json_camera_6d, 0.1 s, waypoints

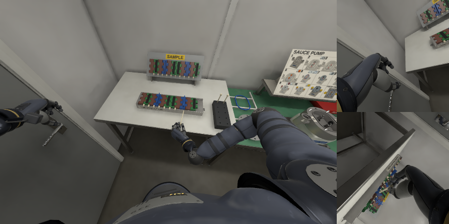R 73 80 692, 25 -65 72, -96 -6 27, 3, tips 15 36 125, 24 54 126, 6 55 126, -10 42 60, -22 40 54. L -451 17 465, -5 39 92, 19 91 -38, 29, tips 15 -17 125, 15 -77 125, 6 -44 74, -10 -40 66, -22 -39 60. Base. Head -11 52. Camera 664, 0 -62 -79
{"right": {"position": [0.073, 0.080, 0.692], "rotation": [0.128, 0.760, 0.638, -0.961, -0.064, 0.270], "gripper": 0.003, "thumb": [0.015, 0.036, 0.125], "index": [0.024, 0.054, 0.126], "middle": [0.006, 0.055, 0.126], "ring": [-0.010, 0.042, 0.060], "little": [-0.022, 0.040, 0.054]}, "left": {"position": [-0.451, 0.017, 0.465], "rotation": [0.981, -0.152, 0.118, 0.186, 0.907, -0.379], "gripper": 0.029, "thumb": [0.015, -0.017, 0.125], "index": [0.015, -0.077, 0.125], "middle": [0.006, -0.044, 0.074], "ring": [-0.010, -0.040, 0.066], "little": [-0.022, -0.039, 0.060]}, "base": [0.000, 0.000, 0.000], "head": [-0.196, 0.908]}

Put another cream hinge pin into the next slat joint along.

{"right": {"position": [0.062, 0.085, 0.710], "rotation": [0.155, 0.699, 0.698, -0.974, -0.011, 0.227], "gripper": 0.000, "thumb": [0.015, 0.042, 0.123], "index": [0.023, 0.051, 0.125], "middle": [0.007, 0.052, 0.125], "ring": [-0.010, 0.041, 0.060], "little": [-0.021, 0.040, 0.055]}, "left": {"position": [-0.451, 0.017, 0.465], "rotation": [0.982, -0.151, 0.113, 0.183, 0.905, -0.384], "gripper": 0.028, "thumb": [0.015, -0.017, 0.124], "index": [0.015, -0.077, 0.125], "middle": [0.006, -0.044, 0.074], "ring": [-0.010, -0.040, 0.066], "little": [-0.021, -0.040, 0.059]}, "base": [0.000, 0.000, 0.000], "head": [-0.191, 0.908]}
